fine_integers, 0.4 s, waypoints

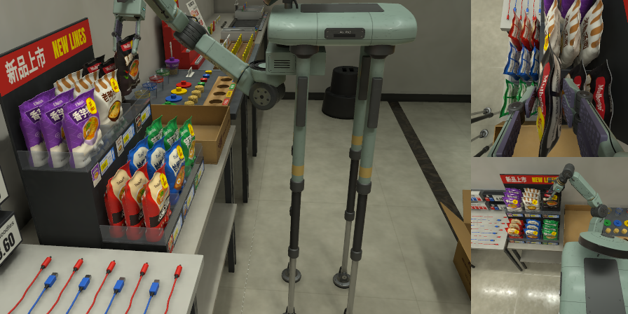R 631 302 1254, 4 50 -87, 100 0 5, 39. Base. Camera 122 1597 1568, 13 -88 -46, -99 -13 -3
63055,30161,125421,-19329,-19624,-5645,3947,0,0,0

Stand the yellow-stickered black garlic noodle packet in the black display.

63107,30061,123839,-19276,-19656,-5658,3650,1,-3,0
